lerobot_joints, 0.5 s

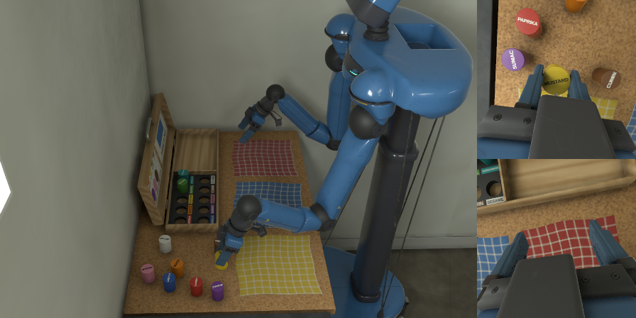R joints 9 -10 143 5 -99 -7, 435 -251 959, 57 0 -82, 0 -100 0, 94. L joints 26 14 112 10 -106 -22, 528 391 925, 38 0 -93, 0 -100 0, 39. Torso joints 651. Base. Camera 513 1513 2154, -3 -80 -60, -100 3 1
{"right_j1.pos": 8.9, "right_j2.pos": -9.7, "right_j3.pos": 143.2, "right_j4.pos": 5.2, "right_j5.pos": -99.0, "right_j6.pos": -6.5, "right_grip.pos": 100, "left_j1.pos": 25.8, "left_j2.pos": 14.5, "left_j3.pos": 112.0, "left_j4.pos": 9.9, "left_j5.pos": -106.1, "left_j6.pos": -21.6, "left_grip.pos": 42, "t1.pos": 650.5, "forward.pos": 0.0, "left.pos": 0.0, "turn_left.pos": 0.0}

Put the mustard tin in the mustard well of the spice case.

{"right_j1.pos": 8.8, "right_j2.pos": -9.7, "right_j3.pos": 143.2, "right_j4.pos": 5.2, "right_j5.pos": -99.0, "right_j6.pos": -6.5, "right_grip.pos": 100, "left_j1.pos": 13.0, "left_j2.pos": 16.5, "left_j3.pos": 112.4, "left_j4.pos": 5.3, "left_j5.pos": -107.3, "left_j6.pos": -10.8, "left_grip.pos": 37, "t1.pos": 650.5, "forward.pos": 0.0, "left.pos": 0.0, "turn_left.pos": 0.0}
